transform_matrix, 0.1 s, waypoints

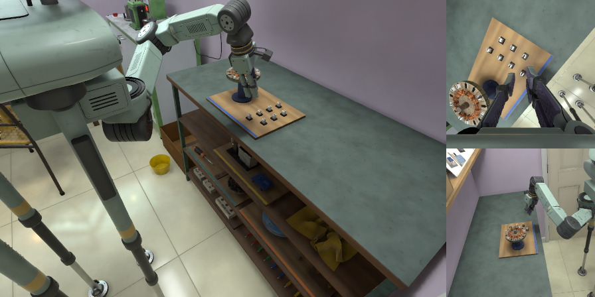R 630 -74 156, 33 -5 -94, -84 -47 -27, 22. Base. Camera 103 -601 545, 45 59 -67, 80 -60 0
matrix: 0.431 -0.840 0.329 0.630 -0.880 -0.472 -0.053 -0.074 0.200 -0.266 -0.943 0.156; gripper: 0.022
base: 0.000 0.000 0.000

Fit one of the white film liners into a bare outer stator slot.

matrix: 0.258 -0.945 0.202 0.646 -0.962 -0.270 -0.032 -0.085 0.085 -0.186 -0.979 0.126
